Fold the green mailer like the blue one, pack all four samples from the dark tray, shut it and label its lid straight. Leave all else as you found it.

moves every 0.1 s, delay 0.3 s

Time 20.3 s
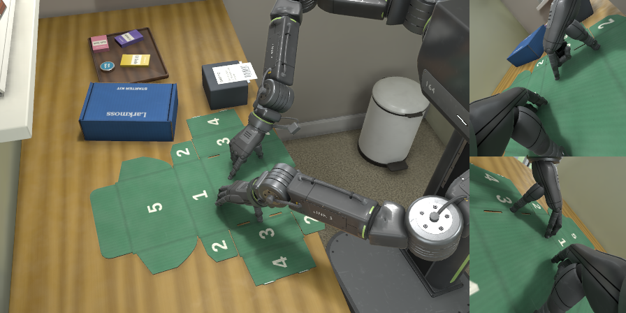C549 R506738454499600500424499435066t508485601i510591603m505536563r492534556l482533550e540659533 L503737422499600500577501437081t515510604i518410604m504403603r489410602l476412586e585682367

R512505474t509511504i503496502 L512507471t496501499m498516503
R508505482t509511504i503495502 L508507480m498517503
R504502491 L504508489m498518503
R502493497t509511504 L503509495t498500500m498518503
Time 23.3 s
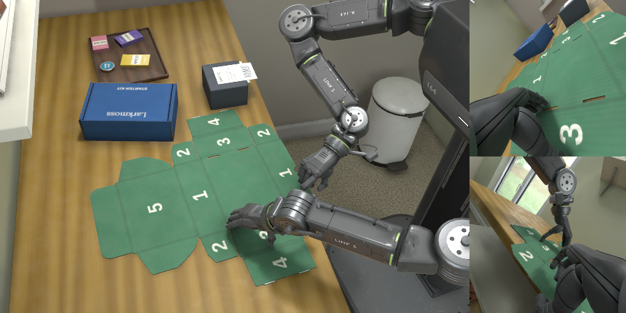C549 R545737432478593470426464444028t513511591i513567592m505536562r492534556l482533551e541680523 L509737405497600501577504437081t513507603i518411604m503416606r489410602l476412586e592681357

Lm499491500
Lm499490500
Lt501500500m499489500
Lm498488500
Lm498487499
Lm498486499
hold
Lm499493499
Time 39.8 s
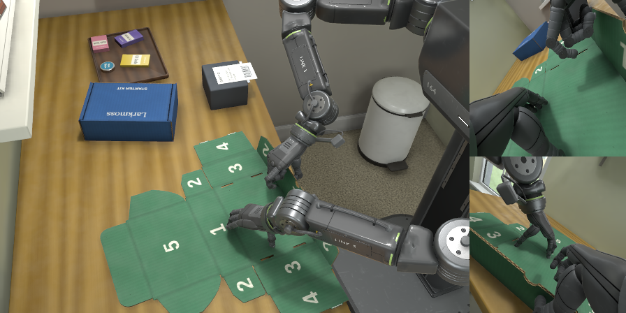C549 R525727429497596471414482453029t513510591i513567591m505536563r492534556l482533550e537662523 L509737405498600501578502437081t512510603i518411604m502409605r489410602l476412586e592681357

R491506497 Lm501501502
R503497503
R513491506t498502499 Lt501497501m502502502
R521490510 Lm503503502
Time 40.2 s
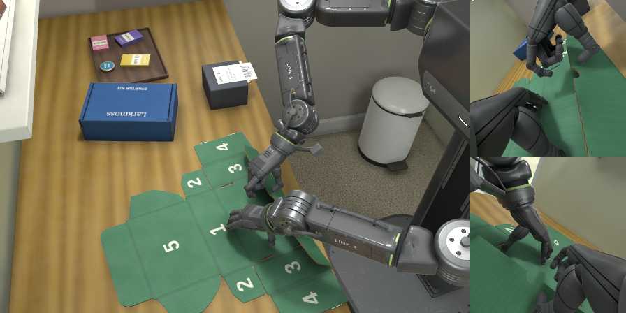C549 R515730425497595469413483454028t514511590i513567591m505536563r492534556l482533550e537663519 L509737405497600501578503437081t513510603i518411604m503408604r489410602l476412586e592681357

R526492512e502497512 Lt501496501
R528497513t499499500e502499511
R528501513e502501509 Lm502503502
R527508513t500498500 Lt500495501m502504502
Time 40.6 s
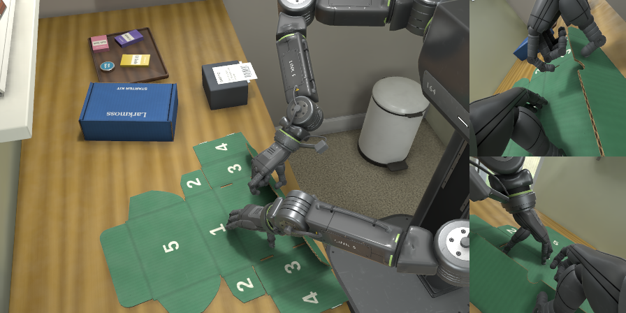C549 R518727427497595469413482455026t513513590i513567591m505536563r492534556l482533550e537662521 L509737405497600501578503437081t513510603i518411604m503409605r489410602l476412586e593681357

R524512512t500496501i500503501
R513510514502499500500 Lt500494501
R500505517503497501500t501497501 Lm502505502
R492501520504496502500t501496504i499504503 Lt500493501
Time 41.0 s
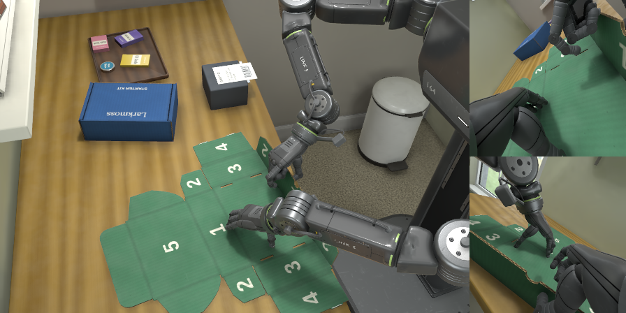C549 R529727431497595469413482455027t512513590i513567591m505536563r492534556l482533550e538663525 L509737405497600501578503437081t513510603i518411604m503409605r489410602l476412586e593681357

R489500521504496502500t502497503 Lt500495501m502506503
R488499520505496502500t500495506i500505506 Lt500496501
R488499519505496502500t499498502i500501502e504487514 Lt500497500m502507503
R487499520505495502500t499495506i500505506e505487513
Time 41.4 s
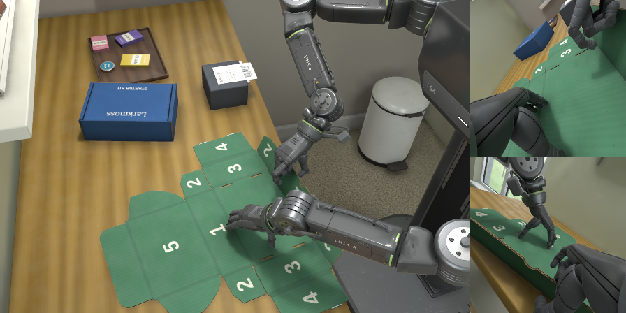C549 R531730437496596472414482452032t513508592i513571593m505536563r492534556l482533550e539664530 L509737405497600501578503437081t513510603i518411604m503408605r489410602l476412586e592681357

R488500520505495502500t500498503i500502503e505487514 Lm503507502
R488500520504496502500t500494506i500504507
R488499520504496503500t501497503i500501502 Lt499496501m503508502
R488499519505496503500t500494504i500503504
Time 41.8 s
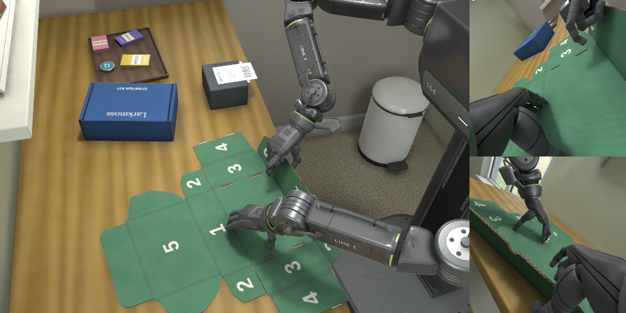C549 R527729444495597477418483446039t513504597i512575598m505536563r492534556l482533550e541660536 L509737405497600501578503437081t513510603i518411604m503409605r489410602l476412586e593681357

R489499520505496502500t500498502
R489499519505496502500t501494502i500505502 Lm503508503
R489499520505496502500t500499501i501502501e509498517
R488499519504496503500t500494500i501506499
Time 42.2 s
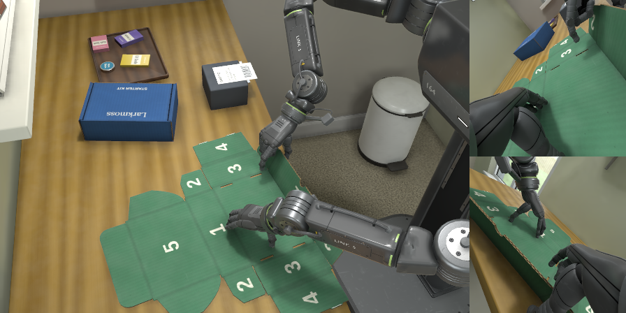C549 R523729452493598482421484441047t513499603i512580604m505536563r492534556l482533550e544656541 L509737405497600501578503437081t513511602i518411604m503409605r489410602l476412586e593681357

R489500518504496502500t499495499i500505499 Lm503509503
R492500512503497502500 Lm503509502
R496500506
hold
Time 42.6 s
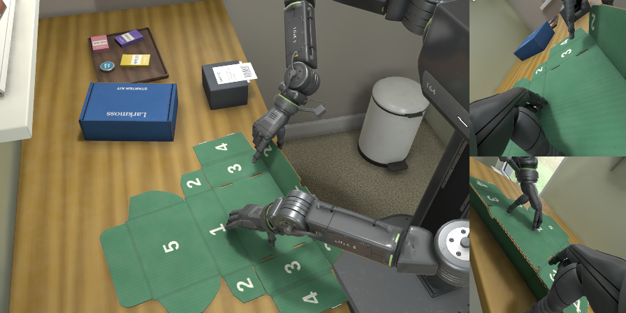C549 R519729459491599488425485436054t513494604i513585605m505536563r492534556l482533550e547655547 L509737405497600501578503438081t513511603i518411604m503409605r489410602l476412586e593681357

Lm503509502
hold
hold
Lt499495501m503510503
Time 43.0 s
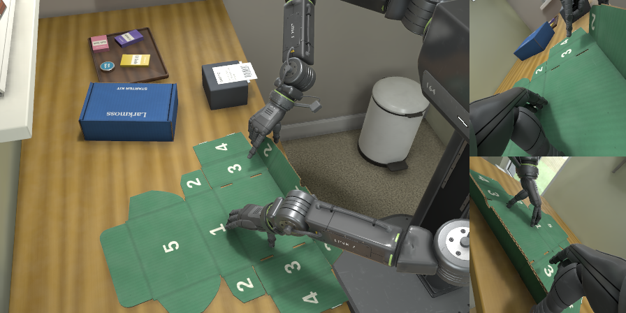C549 R517729463490599490427486433060t513489603i513587604m505536563r492534556l482533550e549654549 L509737405497600501578503438081t513511603i518411604m503409605r489410602l476412586e593681357

hold
hold
R500501499 Lt498496501
hold
Lm503511503
R500500500
Lt498495501
hold
hold
Lm503511502
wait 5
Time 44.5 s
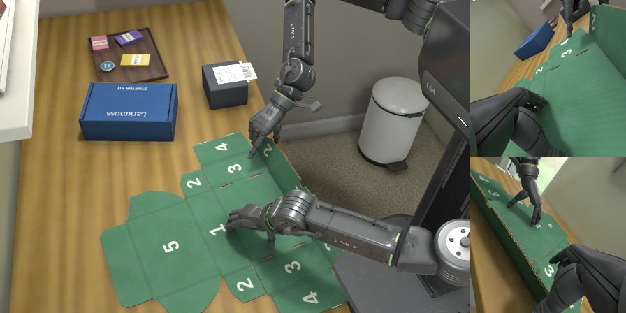C549 R517729462490599490427486433060t513489603i513587604m505536563r492534556l482533550e549654549 L509737405497600501578503438081t513510603i518411604m503410605r489410602l476412586e593681357

Lt499496500
hold
Lt499495501m503512503
Lt499496501
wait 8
Lm504512502
hold
hold
R492502497500499500500
R483503494500498500500 Lm503512502
R473499489500497500500
R468493483500497500500
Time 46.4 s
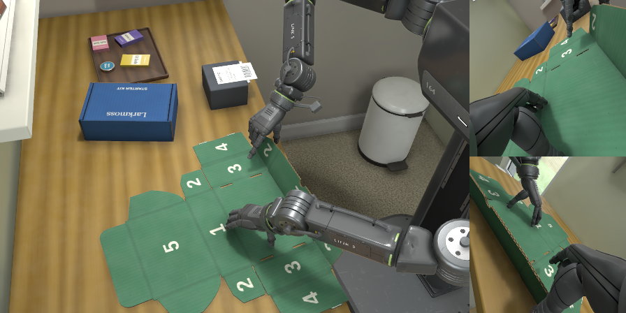C549 R517729462490599490427486433060t513489603i513587604m505536563r492534556l482533550e549654549 L509737405497600501578503438081t513510603i518411604m504410605r489410602l476412586e593681357

R469490475500497500500
R473491468500496500500
R482494463500496500500t500502501
R491498459500496500500
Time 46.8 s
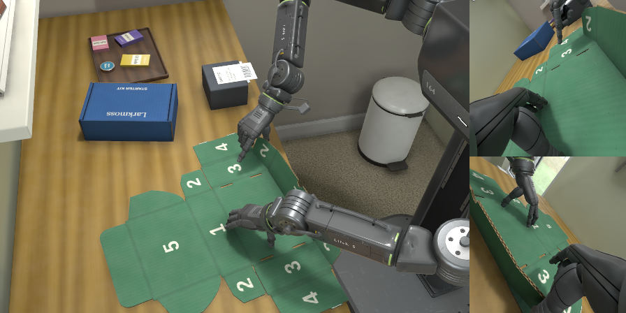C549 R509728459490599490429486431061t513488603i513587604m505536563r492534556l482533550e546652544 L509737405497600501578503438081t513510603i518411604m503410605r489410602l476412586e593681357

R502500459500496500500 Lm503512503
R512502460500496500500t501503501
R522504466500496501500e494507477
R530505473499496501500e496509484
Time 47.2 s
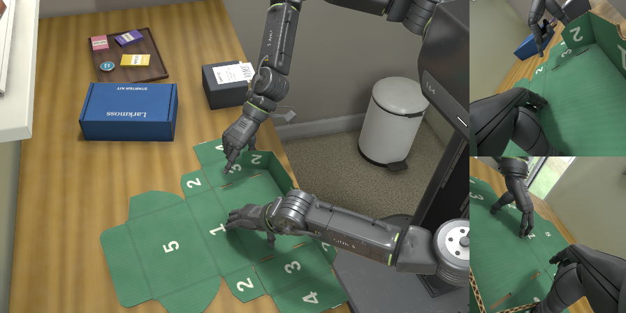C549 R501726447491599490433486427061t512488603i513587604m505536563r492534556l482533550e540649531 L509737405497600501578503438081t513510603i518411604m503410605r489410602l476412586e592681357

R537505483499497500500
R538503492499497500500t502500500
R527502498
R510501501
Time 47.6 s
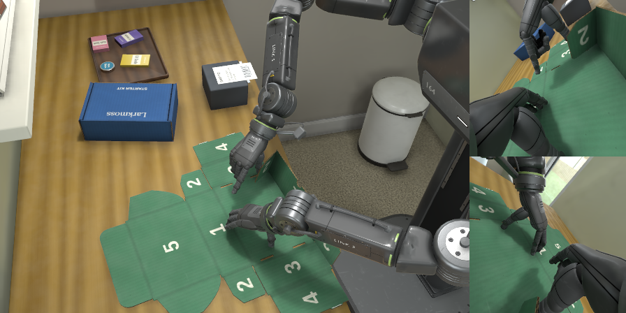C549 R507727434491599489437486424058t512491604i513587604m505536563r492534556l482533550e537651522 L509737405497600501578503438081t513510603i518411604m504410605r489410602l476412586e593681357

R488497502500501499500t502498499
R470493505500503499500 Lm503513503
R463489513500504500500t501498499
R464486521500504500500t500505502i500497501e503481508
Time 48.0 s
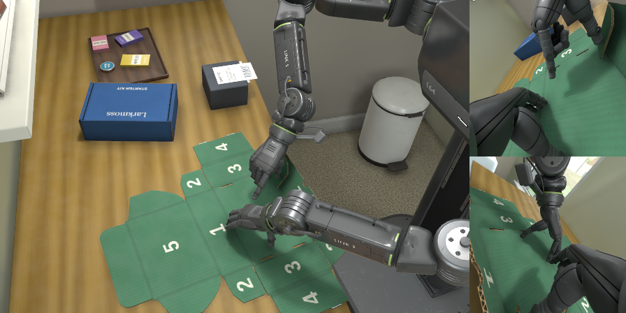C549 R517728431491599488439485422058t512492604i513587604m505536563r492534556l482533550e537654522 L509737405497600501578503438081t513510603i518411604m503410605r489410602l476412586e593681357

R471478528501504500500t499510499i500492499e506478516
R477473531501503500500t499515493i500488493e509480525
R481479529502501499500t499513489i500489489e508491523
R480490524502499498500t500510487i500490487e505498515
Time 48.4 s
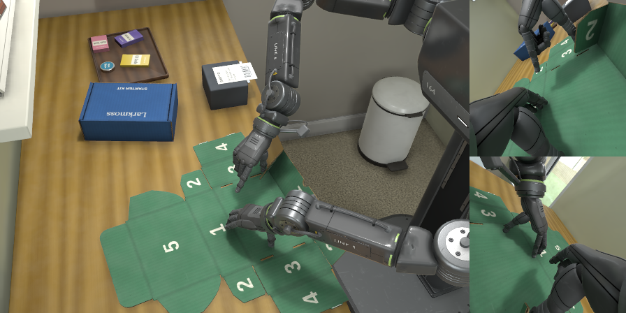C549 R508725435491599489436486424059t514490603i513587604m505536563r492534556l482533550e538650524 L509737405497600501578503438081t513510603i518411604m504410605r489410602l476412586e593681357

R477500519503498498500t500505496i500497498m500500499e502502507 Lm503513502
R474503515503498498500t500511498i501490498m500500498r500500498l501500499e500505502
R471504511503498498500t500502498i500498498m500500499r500500499l501500500e498508497
R470505508503498498500t500506498i501493497m500500499e496511492
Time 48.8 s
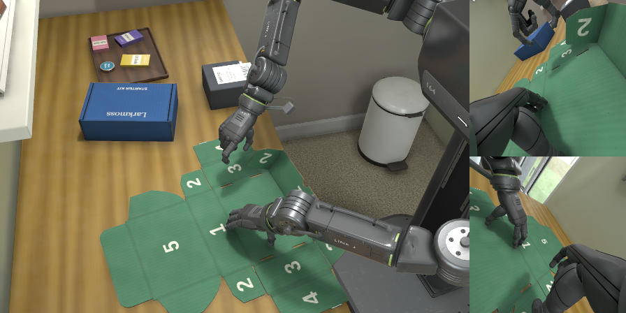C549 R498717446492599491434488426034t513507595i513572595m505536563r492534556l482533550e541645532 L509737405497600501578503438081t513510603i518411604m503410605r489410602l476412586e593681357

R469506504503497498500t500495498i500505498m500500501r500500501l500500501e494513486
R469508501503497498500t500498499i500502499
R467511498500498500500
R465515495498499502500
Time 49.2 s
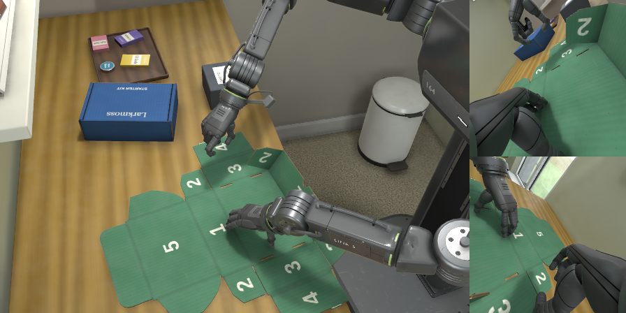C549 R488718452496600494436493424025t513513592i513565592m505536562r492534555l482533549e540648531 L509737405497600501578503438081t513510603i518411604m503410605r489410602l476412586e593681357

R463521492496500504500 Lm502513502
R463526491495500505500
R473529493495500504500 Lt500496501
R485530496497501503500
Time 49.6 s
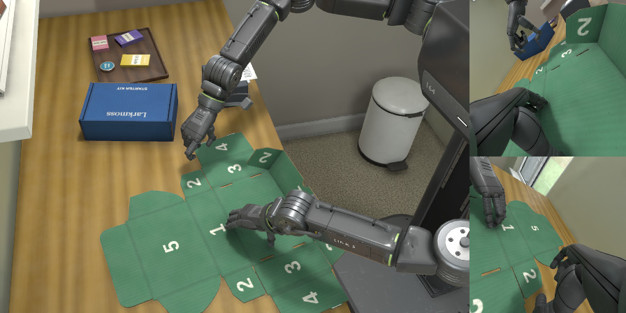C549 R476722452497600495438494422028t513511591i513567591m505536562r492534556l482533550e538655525 L509737405497600501578503438081t513510603i518411604m503410605r489410602l476412586e593681357

R495528498498501502500
R500525499499500502500
R501517500
hold
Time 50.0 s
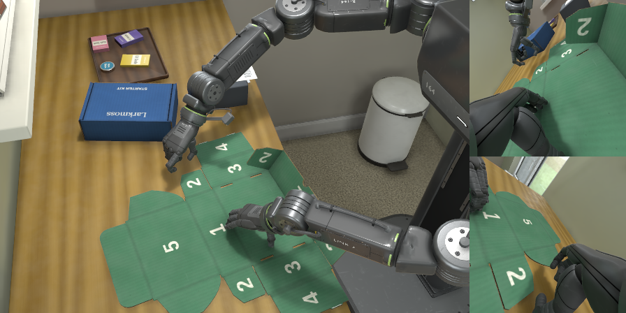C549 R466732449493599489438488422028t513511591i513567591m505536562r492534556l482533550e537668516 L509737405497600501578503437081t513510603i518411604m503411605r489410602l476412586e593681357

hold
R500500499
hold
hold
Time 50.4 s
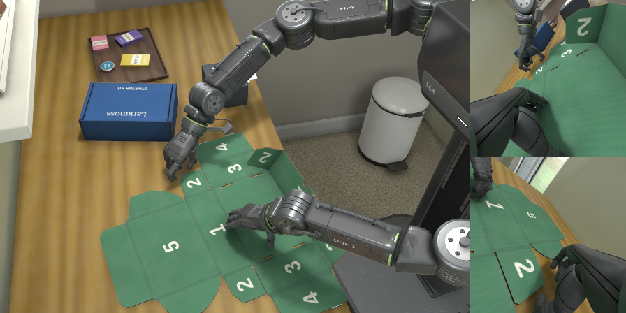C549 R466739449492599489438486422028t513511591i513567591m505536562r492534556l482533550e538673515 L509737405497600501578503437081t513510603i518411604m503411605r489410602l476412586e593681357

hold
Lm503512503
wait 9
Lm503513502
hold
hold
hold
hold
hold
R501505499
R501509498501501500500 Lm503513503
R502508497
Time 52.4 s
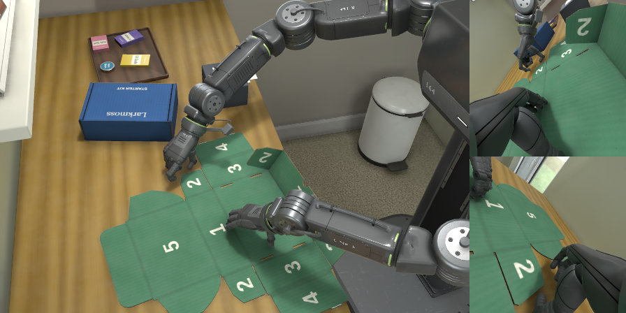C549 R466739449491599489438486422028t513511591i513567591m505536562r492534556l482533550e538673515 L509737405497600501578503437081t513510603i518411604m503410605r489410602l476412586e593681357

R502504496
R503504494
R504504492
hold
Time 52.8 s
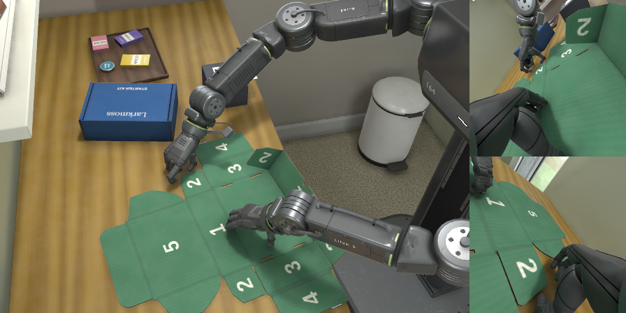C549 R466740448491599490438486423028t512511590i513567591m505536562r492534556l482533550e538673514 L509737405497600501578503438081t513510603i518411604m503410605r489410602l476412586e593681357

R503503495t504500500e499498496 Lm503513502
R502499496
R502494496t507500500 Lt501496501
R502487495t508500500
